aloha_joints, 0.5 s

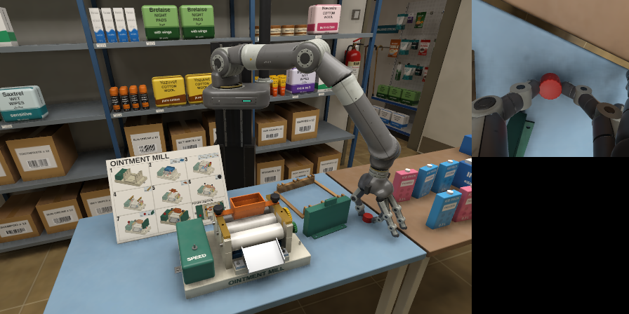R joints -57 79 4 62 -18 45 6, 397 573 29, 0 0 -100, 71 70 0, 27, tips 0 -26 175, 30 110 168, 0 24 178, -30 110 169. Torso joints 968. Base. Camera 1247 193 664, -89 -13 -43, -13 99 -3
[-1.000, 1.383, 0.068, 1.084, -0.308, 0.789, 0.109, 0.18, 0.000, -0.026, 0.175, 0.030, 0.110, 0.168, 0.000, 0.024, 0.178, -0.030, 0.110, 0.169, 0.968, 0.000, 0.000, 0.000]

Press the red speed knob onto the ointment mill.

[-0.929, 1.123, 0.076, 1.324, -0.315, 0.813, 0.051, 0.08, 0.000, -0.007, 0.167, 0.030, 0.099, 0.175, 0.000, -0.008, 0.164, -0.030, 0.105, 0.172, 0.968, 0.000, 0.000, 0.000]
